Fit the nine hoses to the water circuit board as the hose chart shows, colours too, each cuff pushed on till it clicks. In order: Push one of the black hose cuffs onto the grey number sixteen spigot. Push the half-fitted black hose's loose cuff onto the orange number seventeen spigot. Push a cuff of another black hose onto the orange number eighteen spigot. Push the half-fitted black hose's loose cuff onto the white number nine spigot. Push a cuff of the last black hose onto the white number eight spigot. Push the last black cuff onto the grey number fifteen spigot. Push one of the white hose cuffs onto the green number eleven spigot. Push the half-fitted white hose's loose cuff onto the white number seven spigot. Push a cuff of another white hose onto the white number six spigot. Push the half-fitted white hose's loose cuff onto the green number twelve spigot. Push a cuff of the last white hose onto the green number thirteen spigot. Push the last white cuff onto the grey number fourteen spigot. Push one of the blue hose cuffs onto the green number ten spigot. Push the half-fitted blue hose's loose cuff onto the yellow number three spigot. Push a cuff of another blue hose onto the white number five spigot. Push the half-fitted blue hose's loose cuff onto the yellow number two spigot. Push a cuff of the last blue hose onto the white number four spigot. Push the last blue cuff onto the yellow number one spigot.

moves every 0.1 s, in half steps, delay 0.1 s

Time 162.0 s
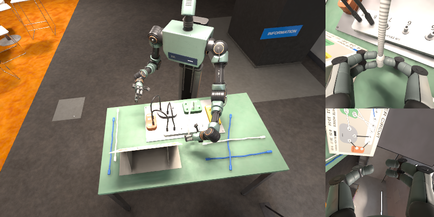C552 R449726451501501400540408499023t500480629i512519631m488520631e474751581 L535779407446574539581533549010t500515629i512488630m488488631e590734460

L479486543530482509500
L480486542533482509500
L480486542533482509500
L480486542533482509500
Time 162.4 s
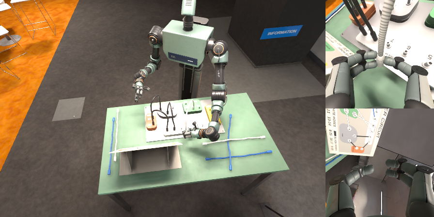C552 R449726451501501400540408499023t500480629i512519631m488520631e474751581 L531776416437561547572524565010t500515629i512488630m488488631e592737464

L480486539532482510500
L480486539533482509500
L483486536529486507500
L484488532526488507500
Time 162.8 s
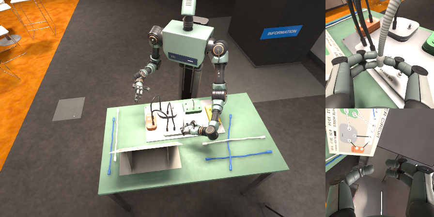C552 R449726451501501400540408499023t500480629i512519631m488520631e474751581 L526773424427546551561511578010t500515629i512488630m488488631e594740469

L488490525520490505500
L492492520516492504500
L495494512509496502500
hold
